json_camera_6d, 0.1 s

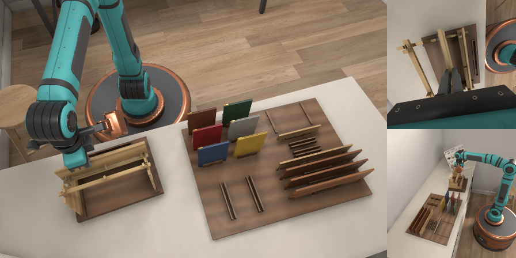R -303 95 820, 1 50 87, -34 -81 47, 5. Base. Camera 930, -1 -50 -86
{"arm": {"position": [-0.303, 0.095, 0.820], "rotation": [-0.940, 0.301, -0.158, -0.340, -0.812, 0.475], "gripper": 0.005}, "base": [0.000, 0.000, 0.000]}

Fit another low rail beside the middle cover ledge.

{"arm": {"position": [-0.302, 0.099, 0.825], "rotation": [-0.940, 0.301, -0.159, -0.340, -0.811, 0.476], "gripper": 0.000}, "base": [0.000, 0.000, 0.000]}
